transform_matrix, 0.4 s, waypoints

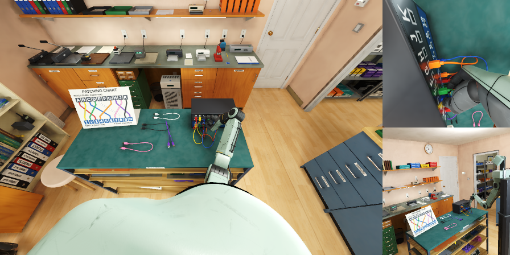R 678 255 996, 25 94 -22, -27 -15 -95, 0, tips 15 52 146, 23 74 151, 8 54 75, -13 51 67. Base. Head 30 52. Camera 94 37 1677, 53 31 -79, 50 -87 0
matrix: 0.930 -0.271 0.249 0.678 -0.297 -0.151 0.943 0.255 -0.217 -0.951 -0.221 0.996; gripper: 0.000; thumb: 0.015 0.052 0.146; index: 0.023 0.074 0.151; middle: 0.008 0.054 0.075; ring: -0.013 0.051 0.067
base: 0.000 0.000 0.000
head: 0.523 0.907

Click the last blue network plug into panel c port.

matrix: 0.940 -0.220 0.261 0.676 -0.292 -0.122 0.949 0.254 -0.177 -0.968 -0.179 0.996; gripper: 0.001; thumb: 0.024 0.080 0.134; index: 0.027 0.039 0.135; middle: 0.008 0.054 0.076; ring: -0.013 0.051 0.068
head: 0.522 0.907
